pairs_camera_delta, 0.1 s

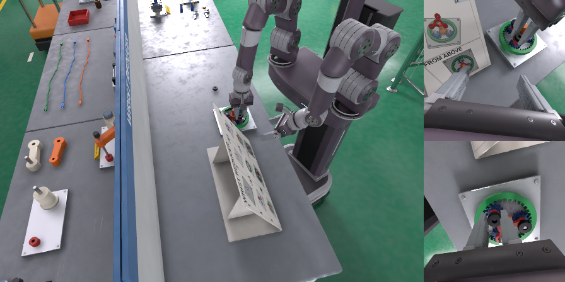R 128 -117 1260, 3 64 77, -98 16 -9, 25. L 229 -48 1137, -58 19 80, 50 -69 53, 90. Base. Camera 974, -4 -63 -77

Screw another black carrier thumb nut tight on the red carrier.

R: position x=+1 y=-1 z=+0 rotation rx=+0.2 ry=+1.9 rz=+2.3 grip=+12 | L: position x=+0 y=+0 z=+0 rotation rx=-0.1 ry=+0.0 rz=+0.0 | base forward=+0 left=+0 turn_left=+0.0
